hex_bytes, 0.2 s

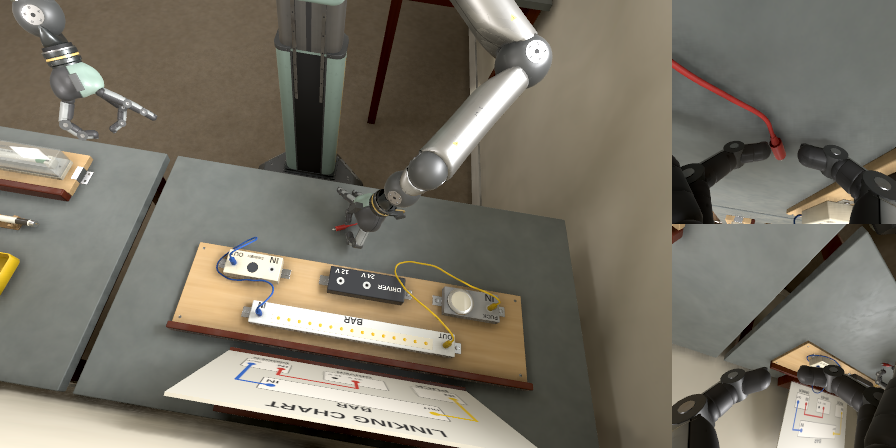R -463 659 540, 24 84 -49, 82 10 57, 22, tips 0 -21 129, 23 103 129, 0 19 131, -23 103 129. L 83 849 422, -41 91 4, 4 7 -100, 23, tips 0 21 128, 23 -104 128, 0 -19 130, -23 -103 129. Base. Camera 1722, 6 89 46, 100 -6 0

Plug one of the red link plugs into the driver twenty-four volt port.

800800800800800800D238008008008008008008008008008008008007AC7F3750800800800D3A80080080080080280E800800800800800800800800800
